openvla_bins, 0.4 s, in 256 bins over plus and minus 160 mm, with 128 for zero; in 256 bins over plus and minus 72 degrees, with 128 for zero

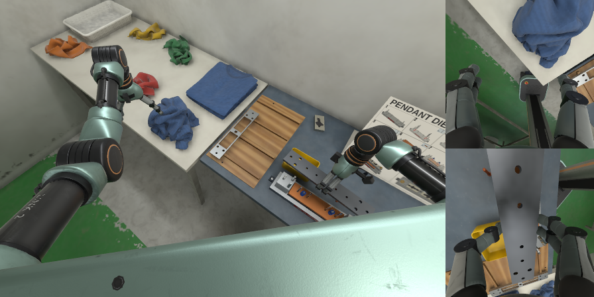R 370 121 701, -14 61 78, -69 50 -52, 50, tips 0 -33 145, 12 35 146, -12 34 147. L -319 -135 759, 0 50 86, 99 -12 7, 126, tips 0 75 145, 12 -74 147, -12 -74 147. Base. Camera 807, 0 -50 -87

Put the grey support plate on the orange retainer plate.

140 143 132 127 123 120 72 128 128 128 128 128 128 128 128 128 128 128 128 128 128 128 255 128 128 128 128 128 128 128 128 128 128 128 128
